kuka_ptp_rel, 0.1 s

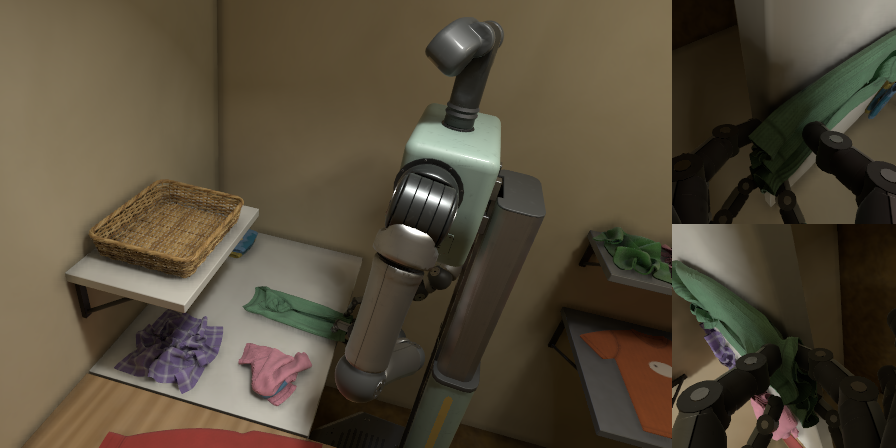R joints -44 27 -39 99 26 6 -153, 211 -123 817, 77 29 -57, -62 11 -78, 0, tips 0 -10 146, 23 77 145, 0 8 148, -23 78 145. L joints 7 23 -113 90 65 -29 -130, 217 -31 817, 67 -41 -62, 70 5 72, 27, tips 0 23 145, 23 -102 130, 0 -22 147, -23 -103 129. Torso joints 934. Base. Camera 49 944 1833, 20 -82 -53, -94 -31 13

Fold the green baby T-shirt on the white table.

L: PTP_REL {A1 -0.08, A2 0.00, A3 -0.04, A4 0.03, A5 0.12, A6 0.04, A7 -0.09}
L: GRIP(16.8)
L: SET_thumb({thumb_x 0.0, thumb_y -1.7, thumb_z 0.0})
L: SET_middle({middle_x 0.0, middle_y 1.4, middle_z 0.0})
